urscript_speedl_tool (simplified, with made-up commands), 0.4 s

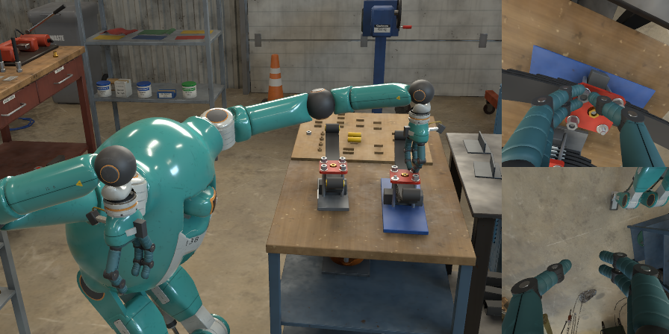R -251 653 949, 0 100 0, 42 0 91, 40, tips 0 -29 145, 12 28 146, -12 28 146. L 468 762 1649, 0 100 1, 13 1 -99, 5, tips 0 12 145, 12 -9 146, -12 -11 146. Base. Camera 886, -1 41 91, 100 4 0

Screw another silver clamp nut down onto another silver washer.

right: speedl(in_tool([0.000, 0.000, 0.000, 0.00, 0.00, 0.00]), a=5)
right: rq_move(173)
right: set_thumb([0.000, 0.000, 0.000])
right: set_index([0.000, 0.000, 0.000])
right: set_middle([0.000, 0.000, 0.000])
left: speedl(in_tool([0.000, 0.000, 0.000, 0.00, 0.00, 0.00]), a=5)
left: rq_move(231)
left: set_thumb([0.000, 0.055, 0.024])
left: set_index([0.000, -0.048, 0.020])
left: set_middle([0.000, -0.045, 0.016])
set_base([0.000, 0.000, 0.000])
